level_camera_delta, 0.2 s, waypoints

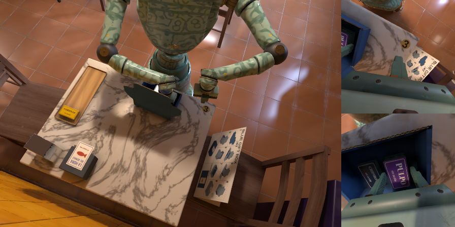R 54 1062 514, 0 100 0, 91 0 -41, 64. L 246 980 498, 10 100 -1, 99 -10 -14, 0. Base. Camera 1857, 8 92 39, 100 -8 0

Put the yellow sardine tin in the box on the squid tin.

R499497500 L500500500 B500500500
